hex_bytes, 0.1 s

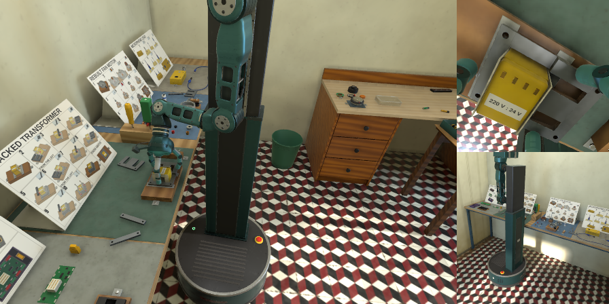R -228 715 797, -1 100 -4, 8 4 100, 104, tips 0 -69 153, 49 28 153, -49 28 153. Base. Camera 1573, 3 61 79, 100 -4 0

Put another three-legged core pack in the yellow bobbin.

7FE7FA803800800800641800800800800800800800800800800800800
